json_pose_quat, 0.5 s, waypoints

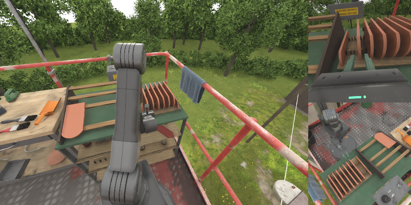R 456 -248 108, 90 -19 -38, -20 -98 0, 30. Base. Camera -95 -42 693, 67 -36 -65, -47 -88 0
{"arm": {"position": [0.456, -0.248, 0.108], "rotation": [0.057, 0.827, -0.084, 0.553], "gripper": 0.030}, "base": [0.000, 0.000, 0.000]}

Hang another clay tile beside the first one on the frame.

{"arm": {"position": [0.569, -0.271, 0.107]}}
